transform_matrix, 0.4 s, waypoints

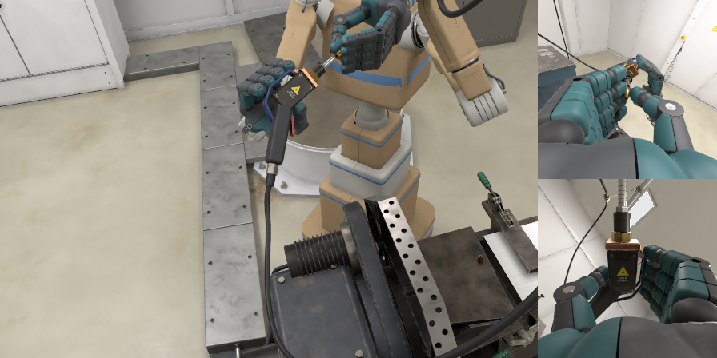R 726 195 1416, 26 63 73, -3 -75 66, 55, tips 0 -44 180, 43 37 183, 14 37 183, -14 37 183, -43 37 183. L 562 241 1450, 96 -18 -22, -13 -97 23, 4, tips 0 17 181, 43 -12 184, 14 -12 184, -14 -13 184, -43 -12 184. Camera 1391 771 2017, -51 -51 -69, -62 78 -11
right matrix: -0.966 -0.025 0.256 0.726 0.187 -0.753 0.631 0.195 0.177 0.657 0.733 1.416; gripper: 0.055; thumb: 0.000 -0.044 0.180; index: 0.043 0.037 0.183; middle: 0.014 0.037 0.183; ring: -0.014 0.037 0.183; little: -0.043 0.037 0.183
left matrix: 0.252 -0.125 0.960 0.562 0.191 -0.966 -0.176 0.241 0.949 0.228 -0.219 1.450; gripper: 0.004; thumb: 0.000 0.017 0.181; index: 0.043 -0.012 0.184; middle: 0.014 -0.012 0.184; ring: -0.014 -0.013 0.184; little: -0.043 -0.012 0.184

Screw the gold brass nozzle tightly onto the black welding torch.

right matrix: -0.969 -0.039 0.245 0.723 0.188 -0.761 0.621 0.196 0.162 0.648 0.744 1.419; gripper: 0.040; thumb: 0.000 -0.015 0.174; index: 0.043 0.027 0.181; middle: 0.014 0.023 0.178; ring: -0.014 0.024 0.179; little: -0.043 0.027 0.181
left matrix: 0.252 -0.126 0.960 0.566 0.191 -0.966 -0.177 0.238 0.949 0.228 -0.219 1.451; gripper: 0.000; thumb: 0.000 0.008 0.178; index: 0.043 -0.009 0.183; middle: 0.014 -0.009 0.183; ring: -0.014 -0.009 0.183; little: -0.043 -0.009 0.183
